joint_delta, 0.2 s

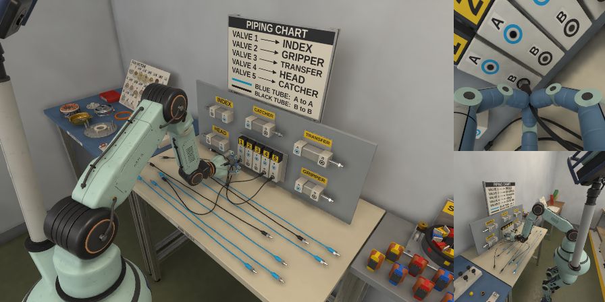R joints -16 49 112 -159 63 -16, 641 113 68, 96 -5 -28, -28 -15 -95, 2, tips 0 -9 132, 8 5 133, -8 5 133. Torso joints 289. Base. Camera -126 -561 799, 61 58 -55, 69 -72 0

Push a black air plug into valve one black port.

R501500499500498499505t500514489i481488481m519488481 B500500500
